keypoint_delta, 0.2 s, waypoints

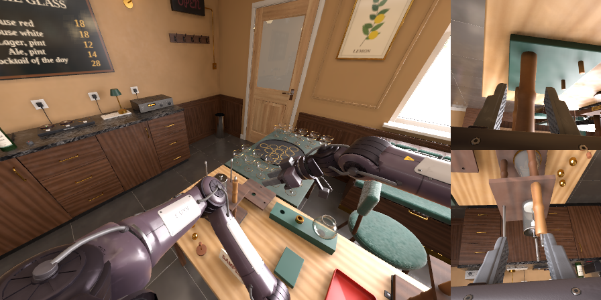R 154 382 394, -58 71 40, -58 -1 -82, 40. L 265 681 -27, 60 71 -36, 51 0 86, 42. Base. Head 30 33. Camera 767, 0 55 84, 100 0 0

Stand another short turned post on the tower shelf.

R500500500501500500501500500 L505504497502499499502499499 B500500500 E500500
